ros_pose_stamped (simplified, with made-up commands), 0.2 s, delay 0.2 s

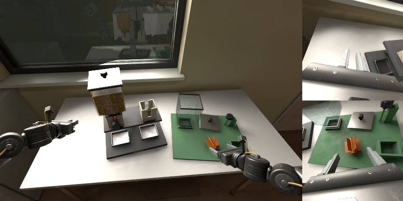R 529 -301 80, 71 22 -66, 29 -96 0, 84. L 553 440 171, 79 0 -62, 0 -100 0, 20. Base. Camera 132 8 757, 72 7 -69, 9 -100 0
right_pose: {position: {x: 0.5294, y: -0.3013, z: 0.0800}, orientation: {x: -0.902, y: -0.136, z: -0.405, w: 0.060}}
right_gripper: {position: 0.0844}
left_pose: {position: {x: 0.5530, y: 0.4396, z: 0.1711}, orientation: {x: 0.899, y: 0.000, z: 0.438, w: 0.000}}
left_gripper: {position: 0.0200}
base: {forward: 0.0000, left: 0.0000, turn_left: 0.000}

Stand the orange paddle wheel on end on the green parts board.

right_pose: {position: {x: 0.5430, y: -0.2958, z: 0.0673}, orientation: {x: -0.902, y: -0.136, z: -0.405, w: 0.060}}
left_pose: {position: {x: 0.5531, y: 0.4398, z: 0.1710}, orientation: {x: 0.899, y: 0.000, z: 0.438, w: 0.000}}
left_gripper: {position: 0.0204}
base: {forward: -0.0001, left: 0.0000, turn_left: 0.000}
